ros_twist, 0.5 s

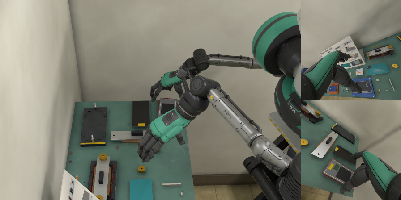R 299 -450 81, 4 -1 -100, 90 -43 4, 96, tips 15 -12 123, 24 105 124, 6 106 125, -10 40 66, -21 39 60. L 490 -36 314, 0 0 -100, -100 0 0, 96, tips 15 12 123, 21 -106 124, 4 -106 125, -13 -107 122, -28 -104 102. Base. Camera 788 680 1183, -26 -70 -67, -94 34 1

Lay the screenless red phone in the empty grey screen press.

right_twist: {linear: {x: -0.002, y: -0.003, z: -0.048}, angular: {x: 0.00, y: 0.00, z: 0.00}}
right_gripper: {position: 0.091}
right_thumb: {thumb_x: 0.000, thumb_y: 0.010, thumb_z: 0.002}
right_index: {index_x: 0.000, index_y: -0.016, index_z: 0.002}
right_middle: {middle_x: 0.000, middle_y: -0.010, middle_z: 0.000}
right_ring: {ring_x: 0.000, ring_y: 0.000, ring_z: 0.000}
right_little: {little_x: 0.000, little_y: 0.000, little_z: 0.000}
left_twist: {linear: {x: 0.000, y: 0.000, z: 0.000}, angular: {x: 0.00, y: 0.00, z: 0.00}}
left_gripper: {position: 0.096}
left_thumb: {thumb_x: 0.000, thumb_y: 0.000, thumb_z: 0.000}
left_index: {index_x: 0.000, index_y: 0.000, index_z: 0.000}
left_middle: {middle_x: 0.000, middle_y: 0.000, middle_z: 0.000}
left_ring: {ring_x: 0.000, ring_y: 0.000, ring_z: 0.000}
left_little: {little_x: 0.000, little_y: 0.000, little_z: 0.000}
cmd_vel: {linear: {x: 0.000, y: 0.000}, angular: {z: 0.000}}
